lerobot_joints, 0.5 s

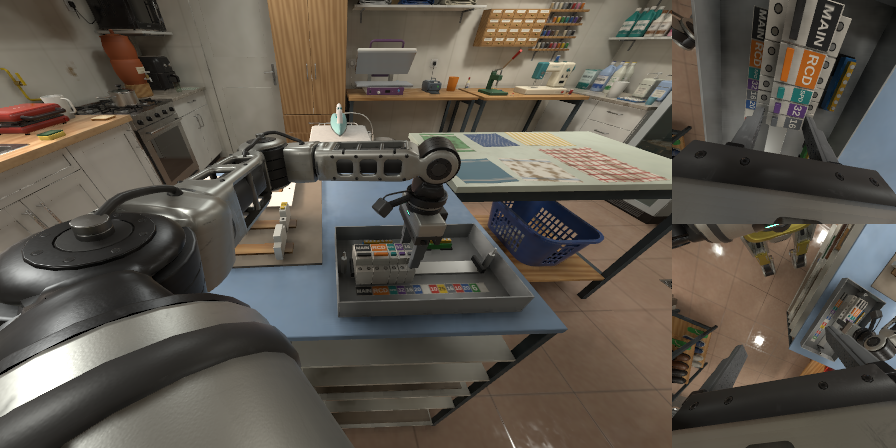R joints 159 17 -106 85 -26 104 -114, 279 -42 443, 0 0 -100, 0 100 0, 110. L joints 78 48 -77 103 83 -95 14, 446 211 71, 1 0 -100, 64 77 0, 54. Torso joints 452. Base. Head 48 39. Camera 97 64 426, 52 58 -63, 74 -67 0
{"right_j1.pos": 158.8, "right_j2.pos": 16.8, "right_j3.pos": -106.2, "right_j4.pos": 84.5, "right_j5.pos": -25.7, "right_j6.pos": 104.0, "right_j7.pos": -113.9, "right_grip.pos": 100, "left_j1.pos": 77.9, "left_j2.pos": 48.2, "left_j3.pos": -77.4, "left_j4.pos": 103.1, "left_j5.pos": 82.8, "left_j6.pos": -95.0, "left_j7.pos": 13.7, "left_grip.pos": 49, "t1.pos": 451.8, "forward.pos": 0.0, "left.pos": 0.0, "turn_left.pos": 0.0, "pan.pos": 48.1, "tilt.pos": 39.0}

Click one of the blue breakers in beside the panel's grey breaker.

{"right_j1.pos": 158.9, "right_j2.pos": 16.7, "right_j3.pos": -106.2, "right_j4.pos": 84.5, "right_j5.pos": -25.7, "right_j6.pos": 104.0, "right_j7.pos": -113.8, "right_grip.pos": 100, "left_j1.pos": 82.3, "left_j2.pos": 52.3, "left_j3.pos": -75.6, "left_j4.pos": 106.8, "left_j5.pos": 87.8, "left_j6.pos": -99.1, "left_j7.pos": 13.7, "left_grip.pos": 49, "t1.pos": 451.8, "forward.pos": -0.1, "left.pos": 0.1, "turn_left.pos": 0.0, "pan.pos": 48.1, "tilt.pos": 38.9}
